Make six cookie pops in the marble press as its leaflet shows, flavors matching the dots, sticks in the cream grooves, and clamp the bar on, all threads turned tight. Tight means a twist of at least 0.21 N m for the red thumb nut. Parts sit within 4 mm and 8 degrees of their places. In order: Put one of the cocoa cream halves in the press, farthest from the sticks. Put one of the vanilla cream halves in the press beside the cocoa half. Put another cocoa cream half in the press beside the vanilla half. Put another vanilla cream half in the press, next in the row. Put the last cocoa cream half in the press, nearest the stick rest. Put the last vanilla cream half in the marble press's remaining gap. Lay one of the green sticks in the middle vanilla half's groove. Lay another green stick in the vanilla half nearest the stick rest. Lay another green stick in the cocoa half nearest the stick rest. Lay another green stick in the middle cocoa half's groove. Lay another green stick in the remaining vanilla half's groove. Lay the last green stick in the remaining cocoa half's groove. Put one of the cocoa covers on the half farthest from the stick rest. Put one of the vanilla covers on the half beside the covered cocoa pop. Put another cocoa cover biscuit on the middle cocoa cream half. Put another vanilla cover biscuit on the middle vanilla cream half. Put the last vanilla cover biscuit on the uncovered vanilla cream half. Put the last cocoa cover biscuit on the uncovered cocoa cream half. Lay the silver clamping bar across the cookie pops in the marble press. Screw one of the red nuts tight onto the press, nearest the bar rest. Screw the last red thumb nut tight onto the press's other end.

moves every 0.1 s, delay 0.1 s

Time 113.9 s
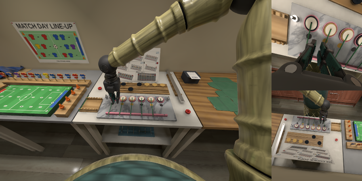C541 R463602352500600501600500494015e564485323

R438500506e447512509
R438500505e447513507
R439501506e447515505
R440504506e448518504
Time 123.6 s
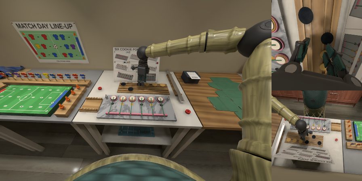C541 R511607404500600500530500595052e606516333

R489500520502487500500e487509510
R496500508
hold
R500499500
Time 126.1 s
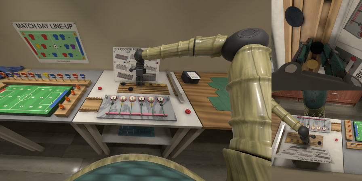C541 R508614412500600502515498599038e599523340

R500501500500500500514
hold
R500501500
hold
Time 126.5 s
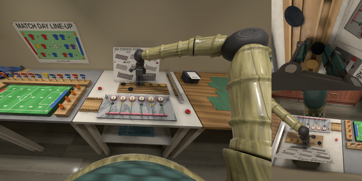C541 R508615412500600502515498599052e599523340

hold
hold
R500501500
Re503505501
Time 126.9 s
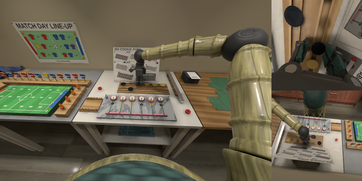C541 R508615412500600502515498599052e599523340

hold
hold
hold
R499500499500500500488
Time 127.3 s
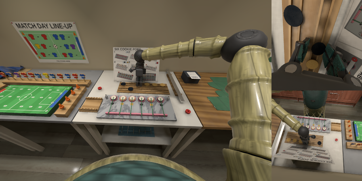C541 R508615412500600501515499599052e600524340

hold
R500500500
hold
hold
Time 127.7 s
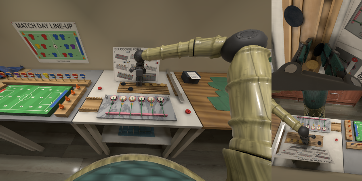C541 R508615412500600501515499599040e600524340

hold
R500500500500500500512
hold
hold
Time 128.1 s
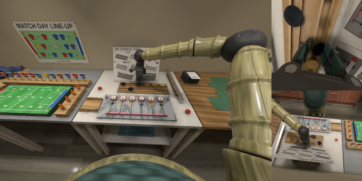C541 R508615412500600501515499599052e600524340

hold
hold
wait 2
R500501500
hold
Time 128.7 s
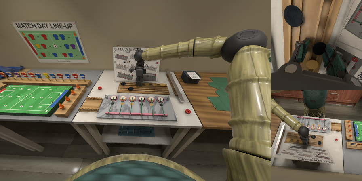C541 R508615412500600501515499599052e600524340

hold
hold
R499500499500500500488
hold
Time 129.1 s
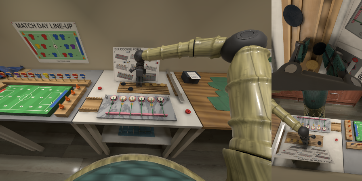C541 R508616412500600501515499599052e600524340

hold
R500500500
hold
hold
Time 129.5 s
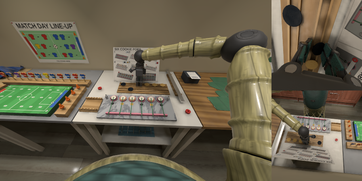C541 R508615412500600501515499599040e600524340

hold
hold
R500498500
R500497499
R500496499
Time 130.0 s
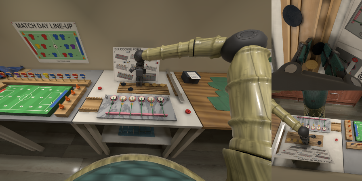C541 R508615412500600501515499599040e600524340

R500496499
R499496500
R499496500
R500495500
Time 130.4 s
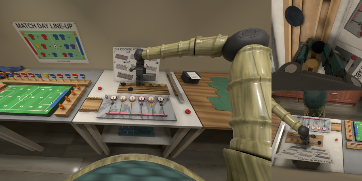C541 R508614411500600501515499599040e600523340

hold
hold
hold
R499494500500500500512
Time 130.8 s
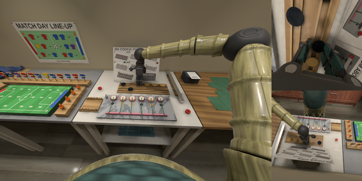C541 R508612411500600501515499599040e600522339

R499487501
R500486503
R500489505
R500494504
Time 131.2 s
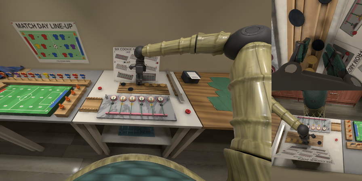C541 R508608412500600501515499599052e599520338

hold
hold
R499507501500506500500
R499514501500512500500e499505503
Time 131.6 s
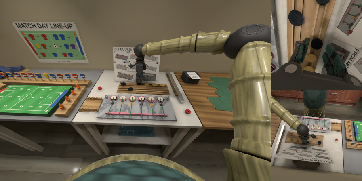C541 R508607413500600501515499599052e599520338

R500516500500512500500
R501514500500509500500
R500510500
R499507500
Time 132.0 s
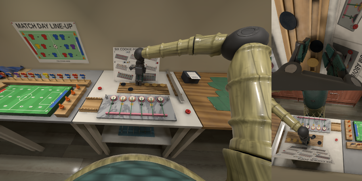C541 R508614413500600501531499595052e598522340

R500505500
R501503500
R500501500
hold
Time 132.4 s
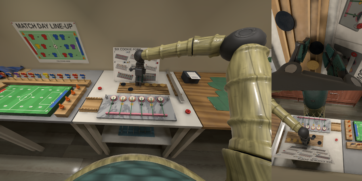C541 R508616413500600501531499595052e598523340

hold
R500500500500500500488
hold
hold
hold
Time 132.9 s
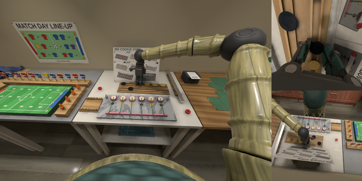C541 R508615413500600501531499595042e598523340

hold
R500501500500500500497
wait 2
R500496500
R500490499
R502479496e505492494
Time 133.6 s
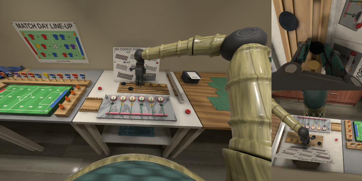C541 R508614413500600501531499595042e598521339

R506471490e511488489
R518474475e525484481
R528482460e538484473
R535491452e544488469
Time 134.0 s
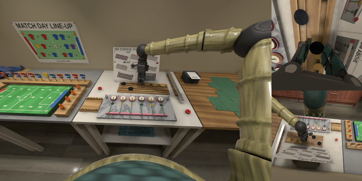C541 R514604405500600502531498595042e604517334

R536497450e545492467
R536500450e545495466
R537501449e544498464
R536500450e542500463
